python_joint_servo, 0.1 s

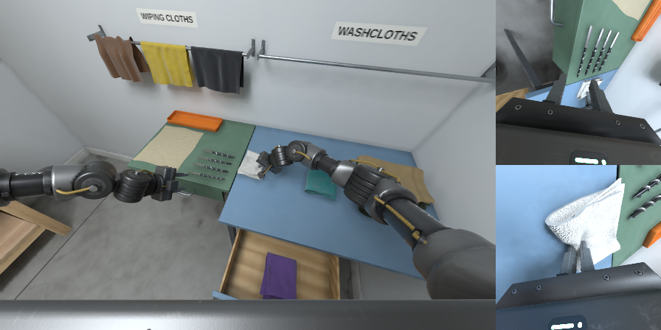R joints 56 14 -72 61 -41 -29 133, 682 -68 823, 46 30 -84, 31 83 47, 9. L joints 75 58 -109 120 -20 -35 18, 521 250 928, 58 -35 -74, 73 -18 66, 43. Torso joints 812. Base. Head 0 50. Camera 126 0 1503, 64 0 -77, 0 -100 0
right.servo_j([0.984, 0.249, -1.254, 1.063, -0.718, -0.507, 2.326])
right.gripper.move(0.009)
left.servo_j([1.317, 1.011, -1.902, 2.101, -0.341, -0.609, 0.307])
left.gripper.move(0.043)
torso.move(0.812)
base.move(0.000, 0.000, 0.000)
head.move(0.000, 0.878)

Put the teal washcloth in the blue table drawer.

right.servo_j([0.984, 0.245, -1.255, 1.051, -0.720, -0.502, 2.323])
right.gripper.move(0.005)
left.servo_j([1.317, 1.010, -1.902, 2.099, -0.342, -0.607, 0.308])
left.gripper.move(0.044)
head.move(0.002, 0.878)
